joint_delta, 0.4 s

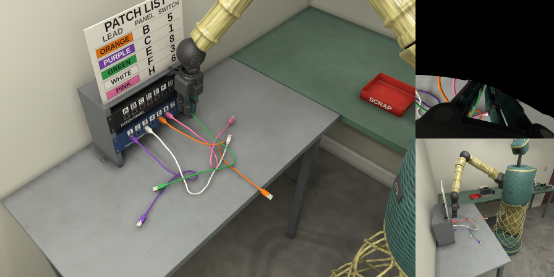R joints 131 34 14 101 -63 -39 68, 768 -392 114, 12 -7 -99, -55 -83 -1, 13. Torso joints 719. Base. Camera 496 615 1029, 14 -68 -72, -98 -18 -2

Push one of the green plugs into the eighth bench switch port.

R499495495499492510507510 B500500500
